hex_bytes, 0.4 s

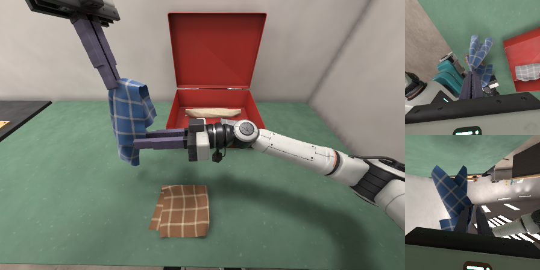R -153 266 241, -100 2 -6, 5 -23 -97, 22. L -191 140 292, 23 89 -39, 35 29 89, 2. Base. Head 0 46. Camera 1280, 0 72 70, 100 0 0

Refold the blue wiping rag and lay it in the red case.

8008017FA800800800FFF800800800800800800F95800800800800800
